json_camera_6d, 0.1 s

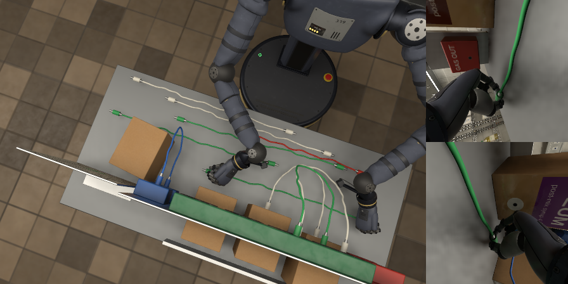R -10 115 1329, -69 -12 71, -34 93 -16, 3, tips 17 33 124, 20 60 125, 6 44 64, -10 41 57, -22 40 52. L 592 314 1284, 68 43 59, 44 -89 14, 3, tips 15 -35 124, 19 -61 125, 7 -45 63, -10 -42 57, -22 -42 52. Base. Camera 1345, -2 -16 -99
{"right": {"position": [-0.010, 0.115, 1.329], "rotation": [0.642, 0.352, 0.681, -0.335, 0.928, -0.163], "gripper": 0.003, "thumb": [0.017, 0.033, 0.124], "index": [0.020, 0.060, 0.125], "middle": [0.006, 0.044, 0.064], "ring": [-0.010, 0.041, 0.057], "little": [-0.022, 0.040, 0.052]}, "left": {"position": [0.592, 0.314, 1.284], "rotation": [-0.581, -0.168, 0.797, 0.445, -0.885, 0.137], "gripper": 0.003, "thumb": [0.015, -0.035, 0.124], "index": [0.019, -0.061, 0.125], "middle": [0.007, -0.045, 0.063], "ring": [-0.010, -0.042, 0.057], "little": [-0.022, -0.042, 0.052]}, "base": [0.000, 0.000, 0.000]}

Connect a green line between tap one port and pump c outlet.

{"right": {"position": [-0.010, 0.115, 1.334], "rotation": [0.647, 0.345, 0.681, -0.334, 0.930, -0.153], "gripper": 0.000, "thumb": [0.022, 0.059, 0.112], "index": [0.020, 0.036, 0.113], "middle": [0.006, 0.044, 0.063], "ring": [-0.010, 0.041, 0.057], "little": [-0.021, 0.040, 0.052]}, "left": {"position": [0.591, 0.314, 1.289], "rotation": [-0.581, -0.178, 0.794, 0.447, -0.885, 0.128], "gripper": 0.000, "thumb": [0.018, -0.059, 0.114], "index": [0.020, -0.036, 0.114], "middle": [0.007, -0.045, 0.063], "ring": [-0.011, -0.043, 0.056], "little": [-0.022, -0.042, 0.051]}, "base": [0.000, 0.000, 0.000]}
